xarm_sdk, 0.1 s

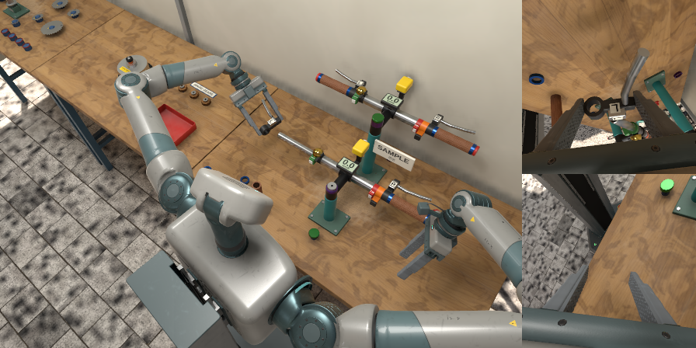R 412 -252 171, -47 19 -86, 83 43 -36, 71. L 517 401 166, 1 -69 -73, 96 -20 21, 84. Base. Camera -108 -372 1279, 34 47 -82, 73 -68 -9
right.set_servo_cartesian([412.1, -252.2, 170.8, -157.5, -21.0, 109.3])
right.set_gripper_position(473)
left.set_servo_cartesian([517.0, 400.6, 166.1, 164.1, 40.8, 67.7])
left.set_gripper_position(561)
base.move(0.0, 0.0, 0.0)

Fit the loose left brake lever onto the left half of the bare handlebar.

right.set_servo_cartesian([412.0, -252.4, 170.9, -157.5, -20.9, 109.3])
left.set_servo_cartesian([521.9, 390.0, 168.1, 172.3, 43.9, 83.0])
left.set_gripper_position(495)
